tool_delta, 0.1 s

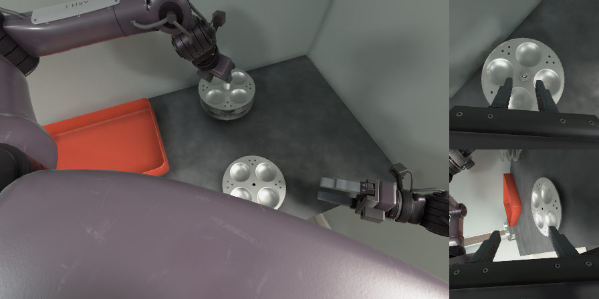R 238 476 124, -89 33 31, 31 95 -10, 80. L -7 450 467, 28 87 41, 83 0 -56, 38. Base. Camera 1368, 0 90 44, 100 0 0

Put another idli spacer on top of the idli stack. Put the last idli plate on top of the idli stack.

R501501500 L482483475500497500520 B500500500
